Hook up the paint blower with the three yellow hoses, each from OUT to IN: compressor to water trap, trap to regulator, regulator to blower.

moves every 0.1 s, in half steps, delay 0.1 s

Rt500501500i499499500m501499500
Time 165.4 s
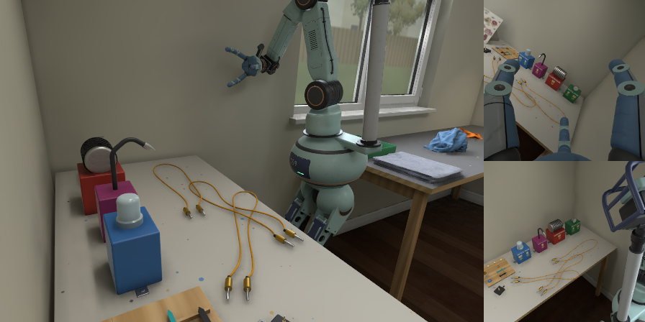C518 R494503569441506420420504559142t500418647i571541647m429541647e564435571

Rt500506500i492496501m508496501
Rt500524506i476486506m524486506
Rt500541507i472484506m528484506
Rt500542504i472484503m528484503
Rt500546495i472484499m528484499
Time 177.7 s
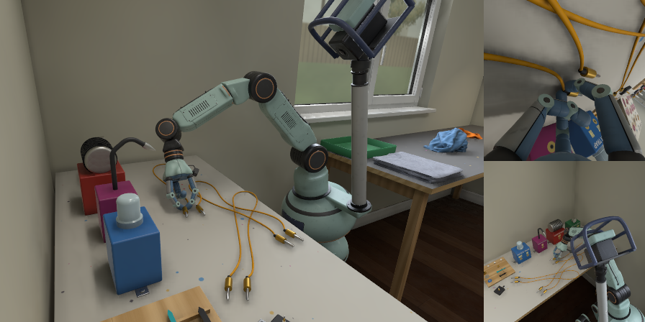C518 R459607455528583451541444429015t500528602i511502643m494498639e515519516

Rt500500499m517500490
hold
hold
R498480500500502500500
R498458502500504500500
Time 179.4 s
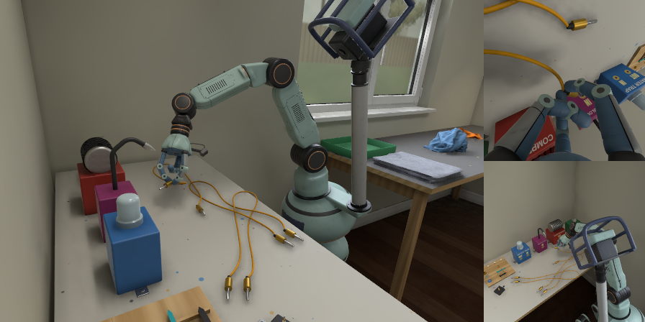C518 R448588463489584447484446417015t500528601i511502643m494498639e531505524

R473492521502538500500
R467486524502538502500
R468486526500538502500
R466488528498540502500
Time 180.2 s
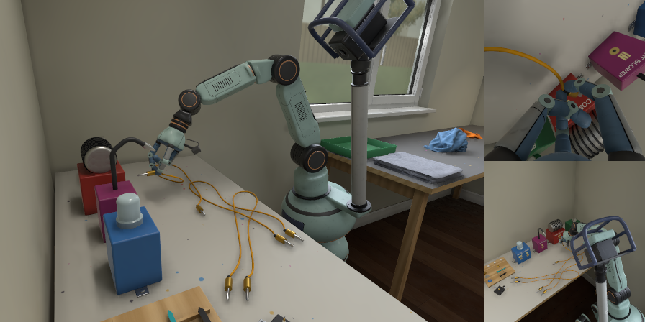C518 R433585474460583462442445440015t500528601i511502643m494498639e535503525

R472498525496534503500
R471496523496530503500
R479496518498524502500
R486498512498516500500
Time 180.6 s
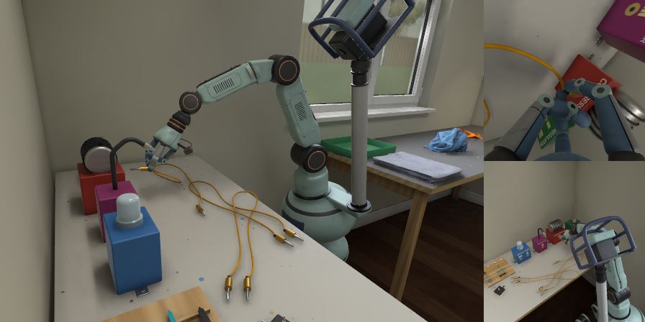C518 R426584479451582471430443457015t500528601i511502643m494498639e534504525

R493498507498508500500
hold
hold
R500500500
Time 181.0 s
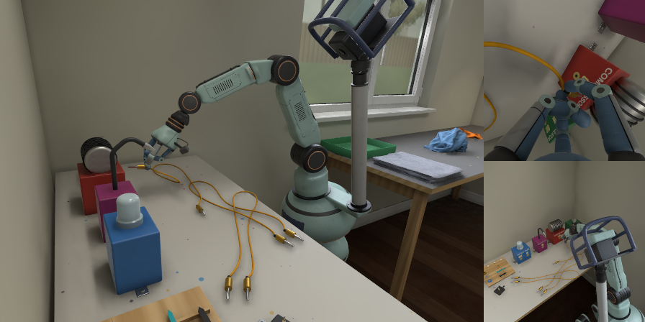C518 R425584480449582472428442461015t500528601i511502643m494498639e534504525

R498502500
R498512502502496500500
R498522502502490498500
R498528502503482493500
R496528503505478493500
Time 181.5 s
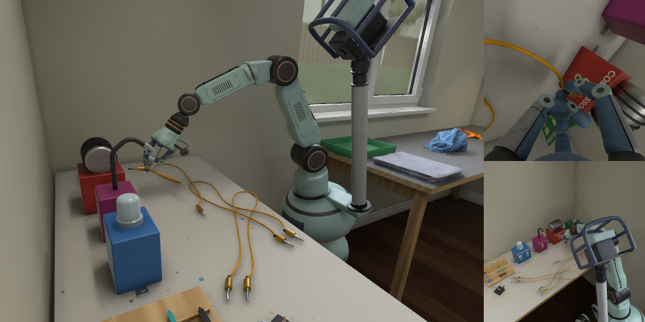C518 R425587481452582471430443457015t500528601i511502643m494498639e531505525

R496528503505476493500
R496528503505476493500
R494526501503482495500
R491528497501490496500
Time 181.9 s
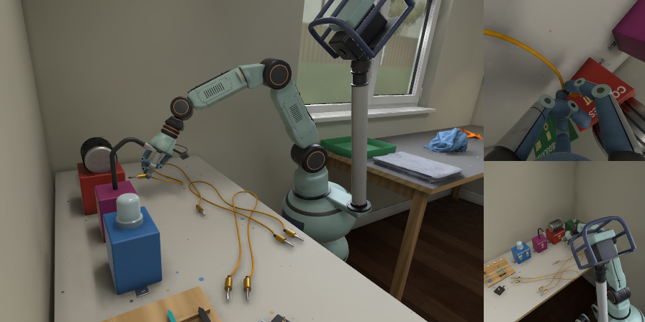C518 R424593481461586466436449443015t500528601i511502643m494498639e526508524

R487520494502496498500
R482512491
R484506490
R487502492
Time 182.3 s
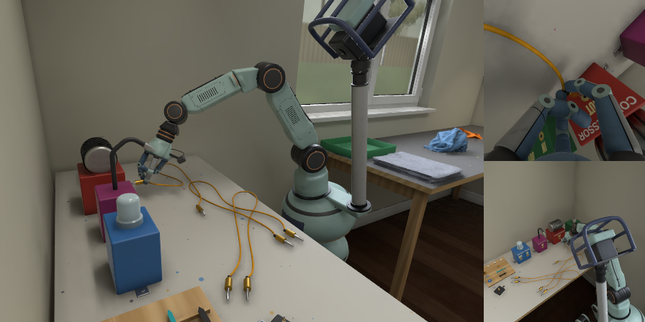C518 R421597479464587466437450441015t500528601i511502643m494498639e521511523

R489500494
R491500493
R493500495
hold
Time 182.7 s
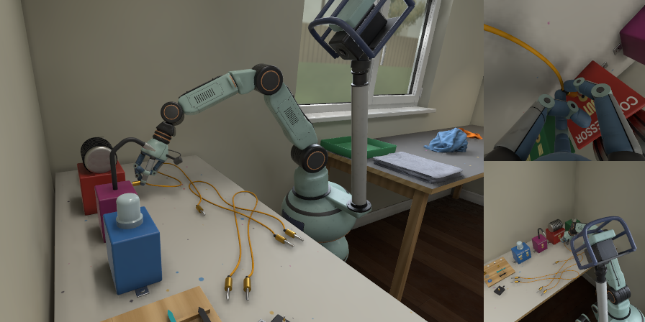C518 R420597478464587466437450441015t500528601i512500642m494495638e520512522

hold
R491500495
R487500494
hold
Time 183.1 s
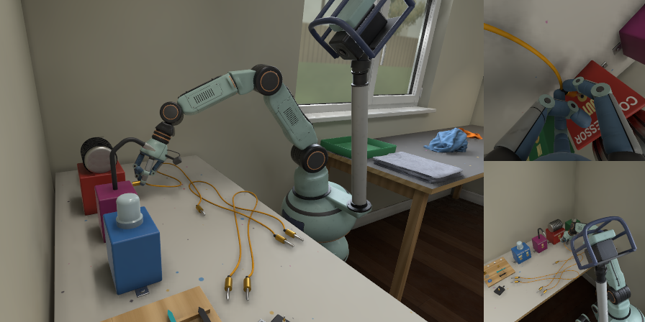C518 R419597478464587466437450440017t500528601i512497641m495493637e519513522

hold
hold
R502500502
R511502506
R516502512
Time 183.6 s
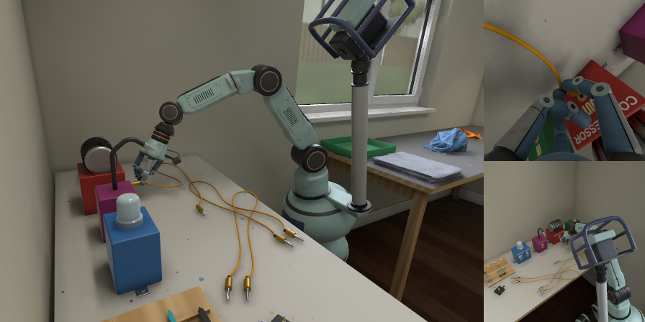C518 R419597478464587466437450441016t500528601i512499641m495494637e520512522

R518500513
R513498508
hold
hold
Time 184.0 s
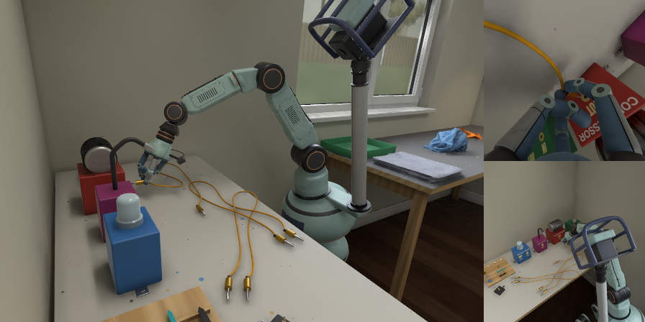C518 R422597480463587466437450441015t500528601i511501642m494496638e523510523

hold
R495500497500492500500
R491500493500488500500
R489500492500492500500
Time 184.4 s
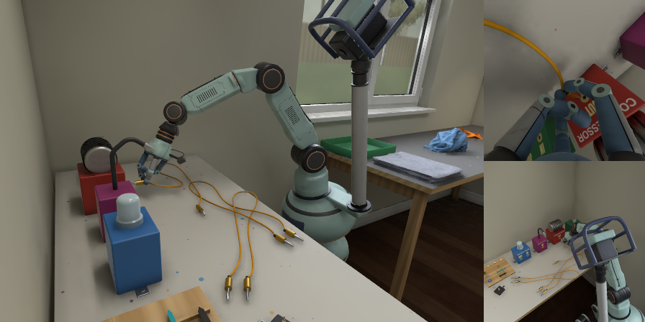C518 R421597479465587464440450438015t500528601i511501642m494496638e521511523

R489500494500496500500
R489500494
R489500494
hold
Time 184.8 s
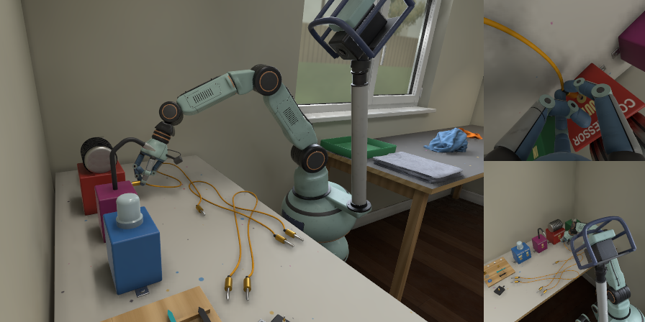C518 R419597478466587464441450437015t500528601i511501642m494496638e519513522

hold
hold
R493500495498508502500
R484500490495516505500
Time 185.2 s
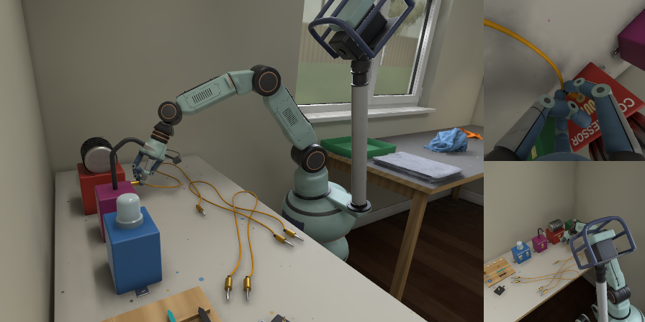C518 R418597477464586464440449438015t500528601i511501642m494496638e519513522

R480502487495520505500
R475500486495520507500
R469500485495520507500
R469502483497518505500
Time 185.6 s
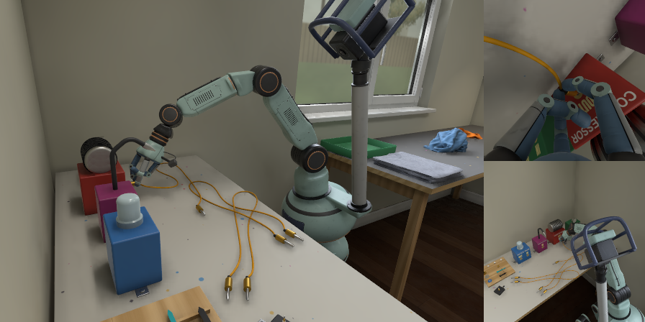C518 R414597475456584467434445449019t500528601i513494639m495491635e519514521

R466502481497512505500i481503492
R462504480i482506494m512507497
R460504480
R462504480500502502500m512513500
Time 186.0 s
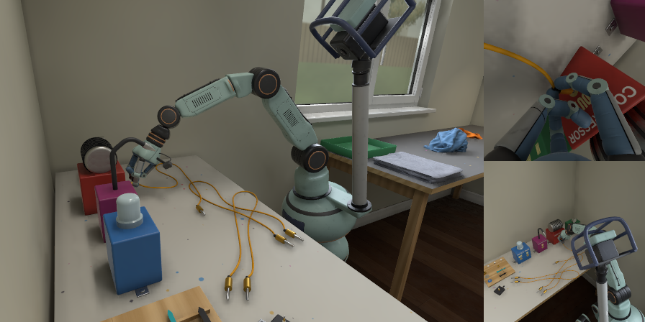C518 R411596473454583468432444453028t500528601i513485635m495483631e516516519

R478508487t500500501
R495506497
R507506503
R513506508
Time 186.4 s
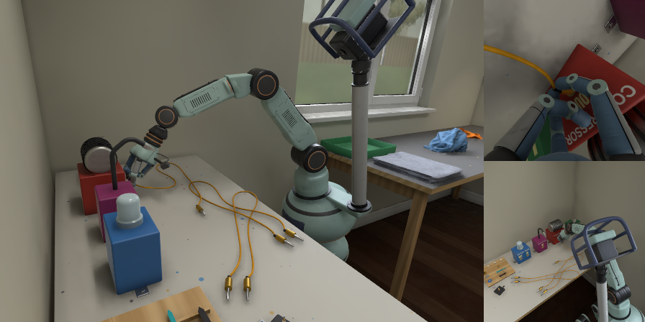C518 R411596473454583468432444453022t500528602i512490637m494488634e517515519

R516504510
R516504510i482503492m514503494
Ri482499490m515499492
Rt500500499i482496488m515498492
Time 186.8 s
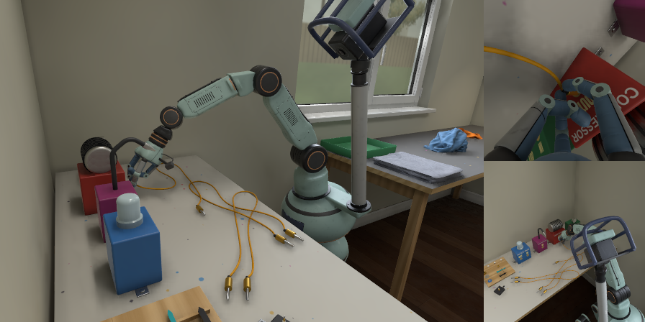C518 R414597475453582468432443453015t500528602i511499642m494497638e519513520

Ri482497489m515500492
Ri483499491m515502493
Ri504504499m495504503
Rt500500501i510505498m488506501
Ri510504498m489503499
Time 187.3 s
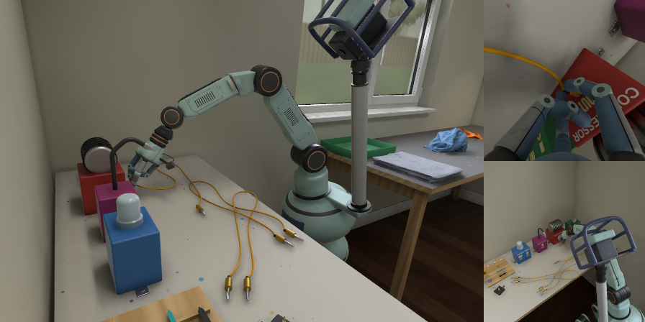C518 R414597475453583468432443453018t500528601i514502641m491500640e520513521

R500500500i510504498m489503499
Ri505505503m491507504
Ri499505505m497507506
Ri495503504m502506505
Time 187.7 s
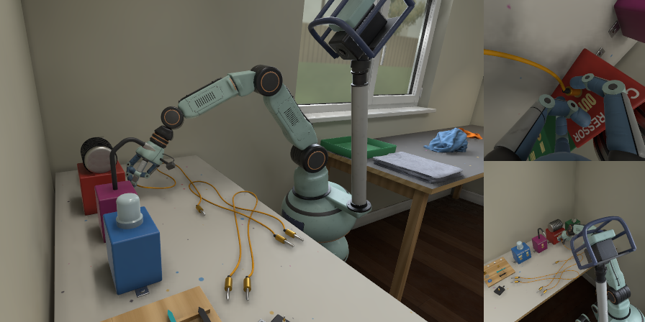C518 R414597475453582468432443454033t500528602i523508642m479507642e520513521

Rt500500499i496502504m503503504
Rm502502502
Ri499501502
Rm500501501
Rt500500501
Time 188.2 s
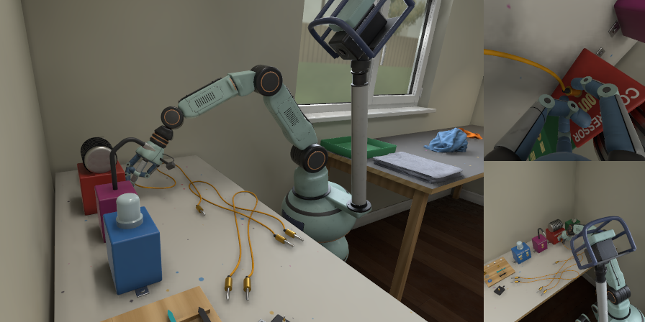C518 R414597475453582468432443454031t500528601i518510646m481511647e520513521

hold
R502498502
R509484505
R519466507500496500500
R534454507500486500500
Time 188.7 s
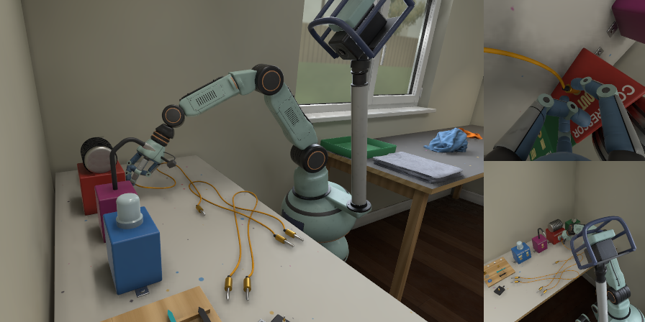C518 R416593476453582468433443453031t500528602i518510646m481511647e522511522

R543452503502476500500
R542466497502468498500
R537484492502464498500
R533500489502464498500
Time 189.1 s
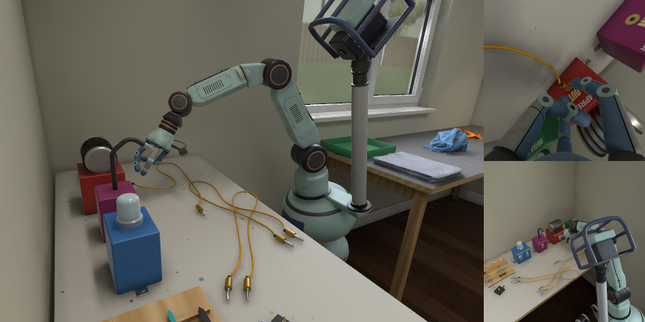C518 R425586475462583459444444439031t500528602i518510646m481511647e528507524

R532504487502464498500
R530508485502464498500
R530512485502464498500
R530514485502464498500
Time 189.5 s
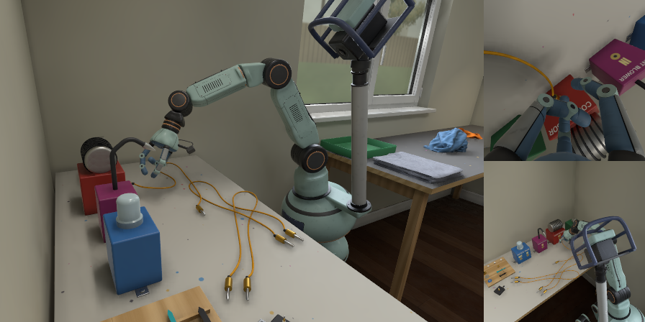C518 R433587472475584452462446425031t500528602i518510646m481511647e527507525

R532512485502464498500
R538508484500464498500
R544504485500462498500
R546502486498464500500
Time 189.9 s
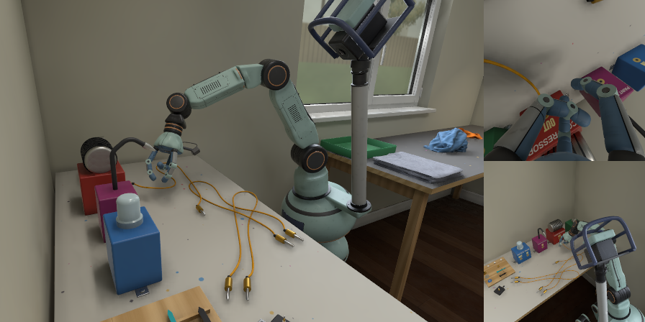C518 R441589469490584447484446417031t500528602i518510646m481511647e526508524

R549500488498464500500
R549502488498464500500
R544504487498464498500
R540506487500462498500
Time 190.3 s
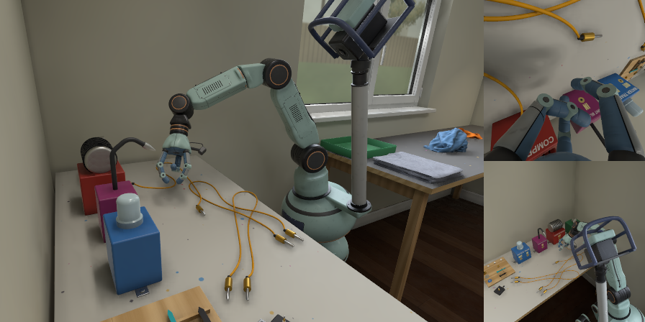C518 R452590466504583445507445417031t500528602i518510646m481511647e528507524

R538506488500464498500
R538506486500464500500
R538506486498464500500
R533506489498468498500
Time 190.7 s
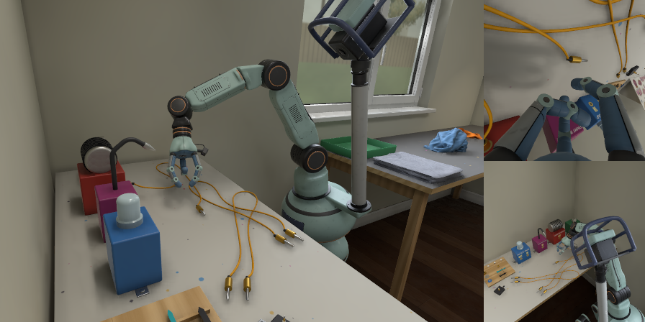C518 R461591464519583448529444422031t500528602i518510646m481511647e526508523

R529506491500474498500
R523504492500480500500
R517502493500486500500
hold
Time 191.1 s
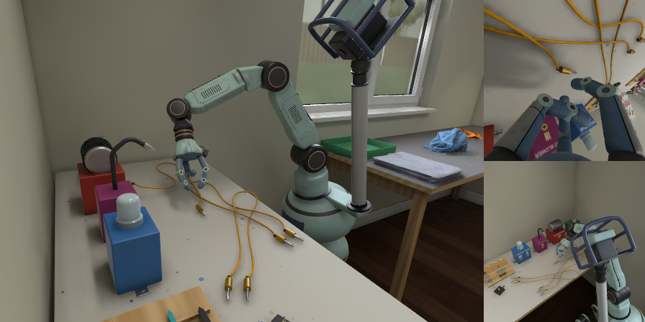C518 R467592462527583451541444428031t500528602i518510646m481511647e525509521

R502500500
hold
hold
R503520495
R505540491
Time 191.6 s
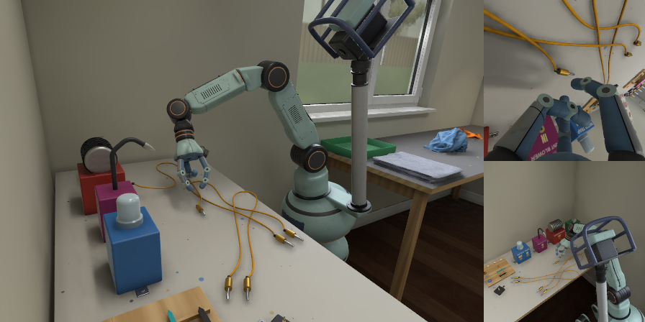C518 R467593462528583451541444428031t500528602i518510646m481511647e525509521

R505554491
R505558491
R503550495
R502532498
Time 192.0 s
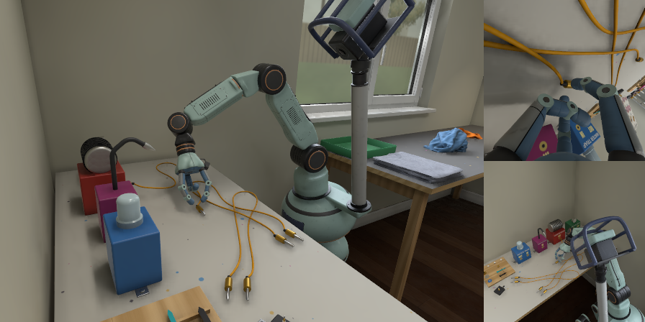C518 R468605460528583451541444428031t500528602i518510646m481511647e522512519

R502516500
hold
hold
hold
Ri491495500m509495500
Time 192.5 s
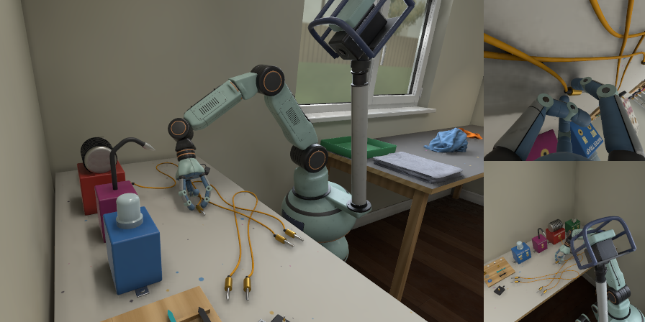C518 R468607460528583451541444428031t500528602i518510646m481511647e521513519

Ri480489488m520489489
Ri480489488m520489488
Ri481489487m519489487
Ri480493486m520492486
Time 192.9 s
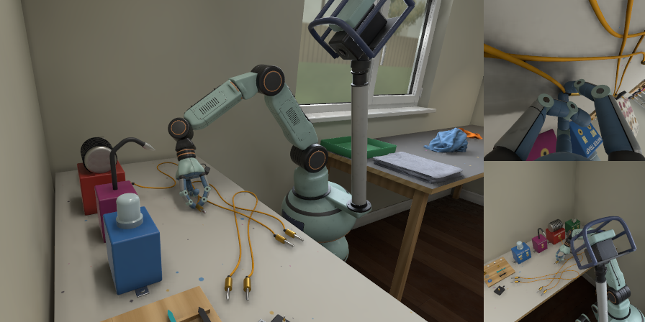C518 R468607460528583451541444428016t500528602i509501642m490502642e521513519

Ri479496486m521495486
Ri479498486m521497486
Rt500500499i480499487
Rm520497487
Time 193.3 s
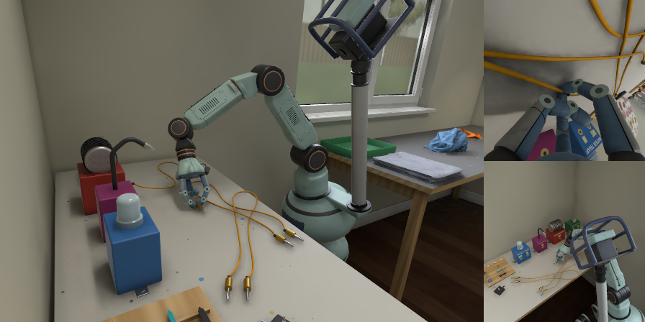C518 R468607460528583451541444428015t500528602i508500640m490501641e521513519

hold
hold
hold
hold
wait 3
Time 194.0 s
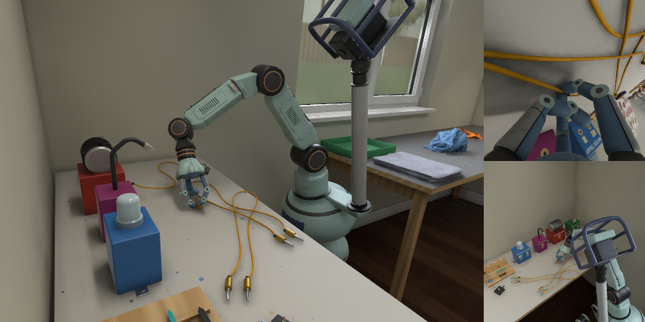C518 R468607460528583451541444428015t500528601i508500640m490501641e521513519

hold
hold
hold
hold
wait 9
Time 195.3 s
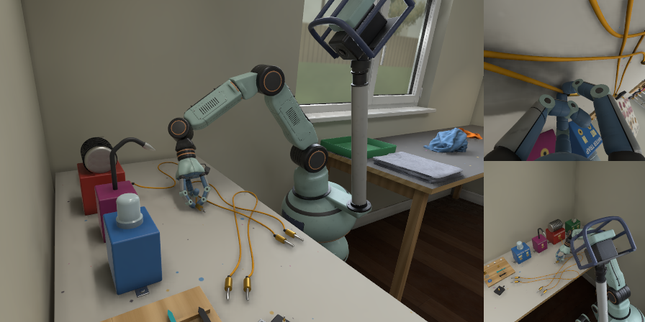C518 R468607460528583451541444428015t500528601i508500640m490501641e521513519

hold
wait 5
R498482500
R499460496500502500500
R502436486502510500500
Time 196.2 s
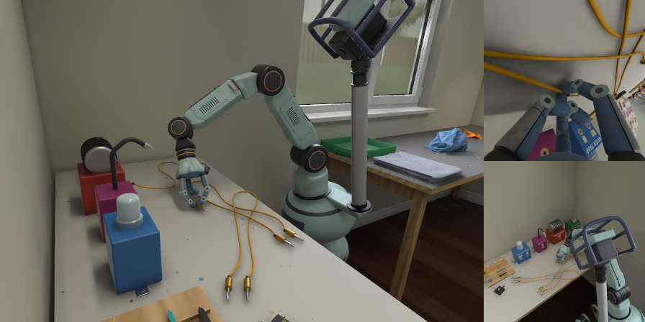C518 R468604460527583451541444428015t500528601i508500640m490500641e523511519

R502422475502520500500
R502434465504528501500
R503456457506532501500
R502476453506536501500
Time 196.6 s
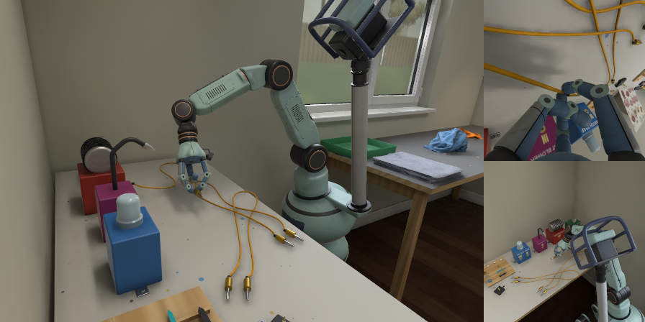C518 R469590454519584450529446421015t500528601i508499640m490500641e531507521

R502488453504536501500
R504498453505536503500
R504502453505536503500
R504502451505536503500
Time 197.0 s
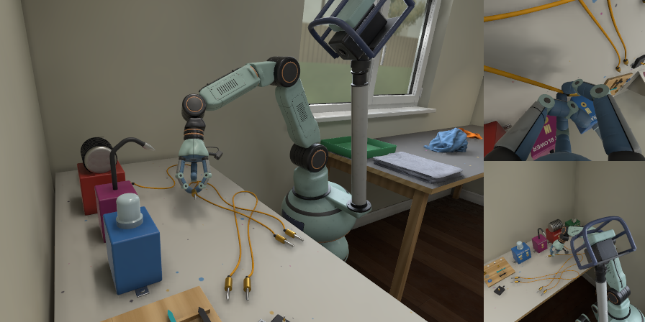C518 R469588444504587451507450413015t500528601i508499640m490500641e535505520

R502500451505536503500
R501496447503536504500
R503492447500536502500
R502488449496536503500
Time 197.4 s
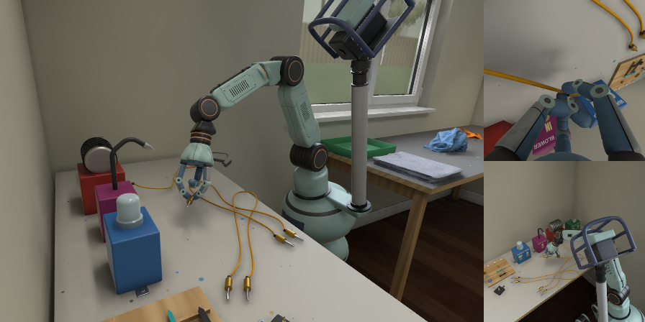C518 R469588433489588454485453413015t500528601i508499640m490500641e537505517

R500486449494538503500
R501486455494536501500
R499490460494536501500
R500492464494536501500
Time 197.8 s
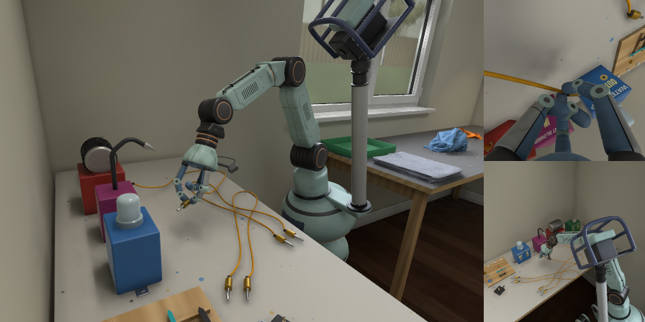C518 R469585423476587456463450422015t500528601i508499640m490500641e538505513

R501496467496536501500
R501498469496536501500
R501498467494536503500
R501500467494536503500
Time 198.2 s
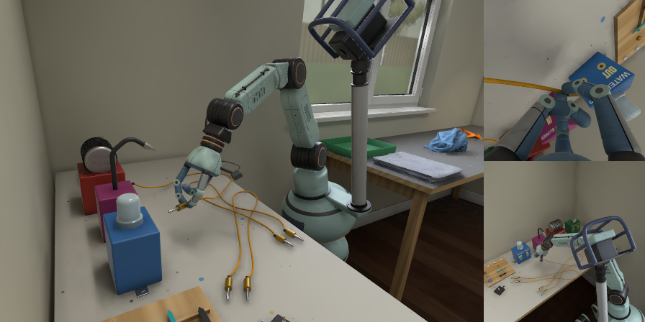C518 R469584416463585462444447436015t500528601i508499640m490500641e538507508

R501498469494536503500
R502498473494532503500
R502498475494528503500
R501500482496520503500
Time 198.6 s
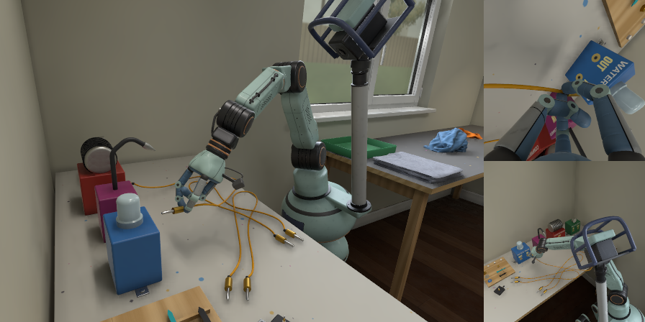C518 R469584410453583469431444454015t500528601i508499640m490500641e538510502

R500500488498514502500
R501498494498508502500
hold
R500500500
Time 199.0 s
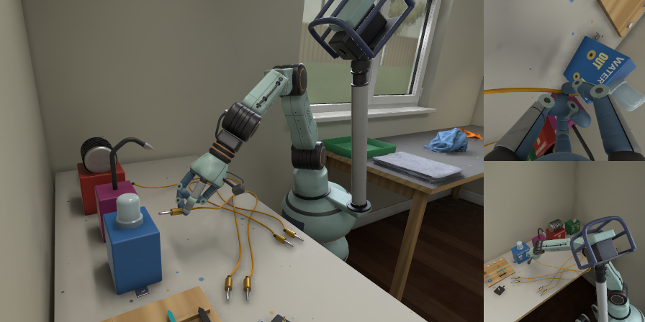C518 R469584407449581472428442461014t500528601i508499640m490500641e538511500

hold
hold
hold
hold
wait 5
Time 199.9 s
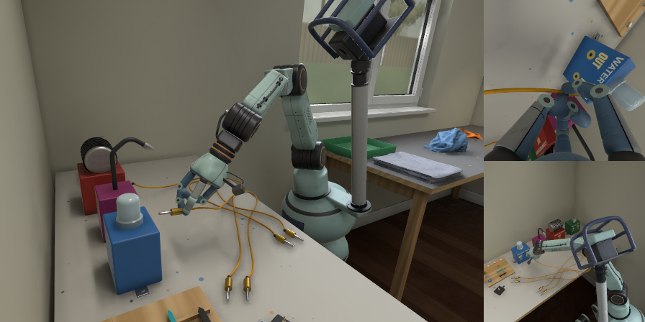C518 R469584407449581472428442461014t500528601i508499640m490500641e538511500

hold
hold
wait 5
R500516500503502493500
R498534500506504487500
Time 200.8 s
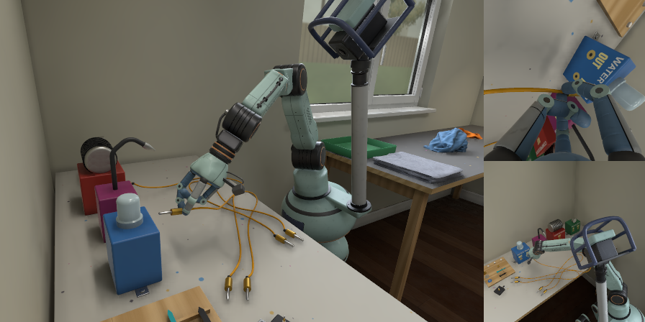C518 R469585408450582473427443461015t500528601i508499639m490500641e538512499

R492550499508506485500
R489554498508506487500
R485542494505502491500
R480526491
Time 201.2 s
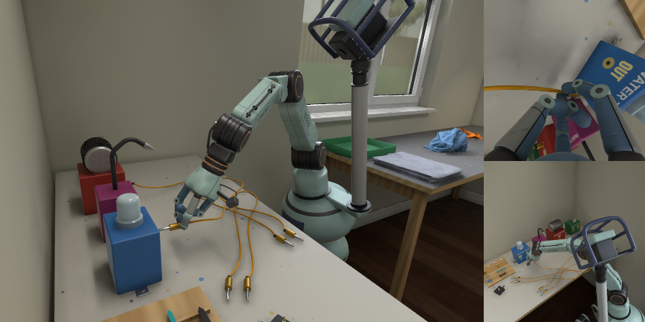C518 R467595407457588479421453461015t500528601i508499639m490500641e534518494

R480510491
R487504492
R489500494
R491498493
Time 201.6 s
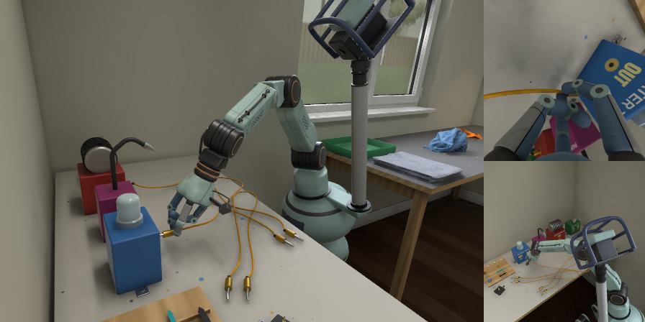C518 R464597405458588479421453461015t500528601i508499639m490500641e532520491

R493500495
R498500498
hold
hold
R491500495498500502500
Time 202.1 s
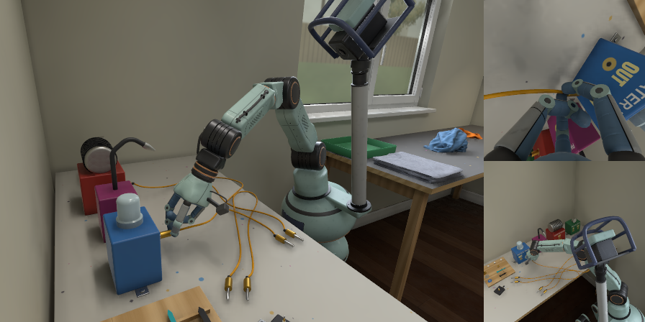C518 R463597405458588479421453461014t500528601i508499639m490500641e532521491

R485500492497498505500
R478500489497496507500
R473498486497496507500m520499488
R469500483497498507500t500500501i482503491m520502490
